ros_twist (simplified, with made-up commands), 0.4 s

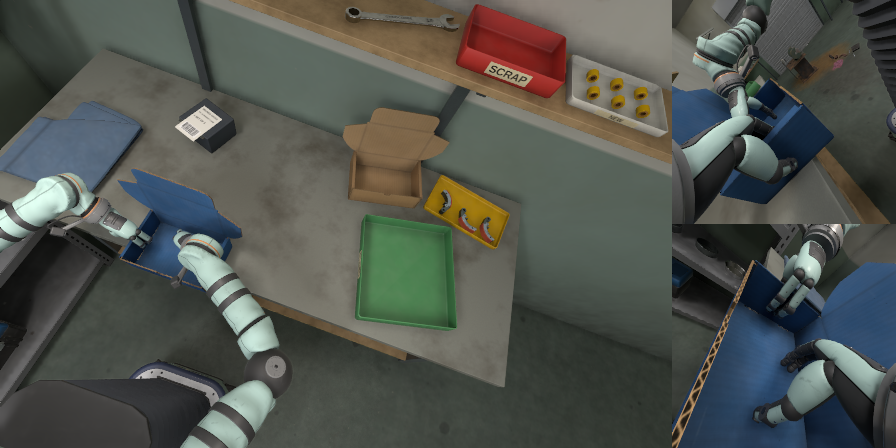R 539 -11 864, 1 1 -100, 50 87 1, 63, tips 15 1 104, 18 77 105, 3 77 105. L 514 114 881, 1 -13 -99, 1 99 -13, 4, tips 13 -34 102, 19 -50 104, 4 -51 104. Base. Camera 336 -354 1757, 43 0 -90, 30 -94 15

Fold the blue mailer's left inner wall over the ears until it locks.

right_twist: {linear: {x: -0.001, y: 0.001, z: 0.001}, angular: {x: 0.00, y: 0.00, z: 0.00}}
right_gripper: {position: 0.061}
right_thumb: {thumb_x: -0.005, thumb_y: 0.000, thumb_z: 0.000}
right_index: {index_x: 0.000, index_y: 0.000, index_z: 0.000}
right_middle: {middle_x: 0.000, middle_y: 0.000, middle_z: 0.000}
left_twist: {linear: {x: -0.001, y: -0.001, z: -0.015}, angular: {x: 0.14, y: 0.01, z: 0.01}}
left_gripper: {position: 0.000}
left_thumb: {thumb_x: 0.001, thumb_y: -0.007, thumb_z: -0.004}
left_index: {index_x: -0.001, index_y: 0.007, index_z: -0.002}
left_middle: {middle_x: 0.000, middle_y: 0.006, middle_z: -0.002}
cmd_vel: {linear: {x: 0.000, y: 0.000}, angular: {z: 0.000}}
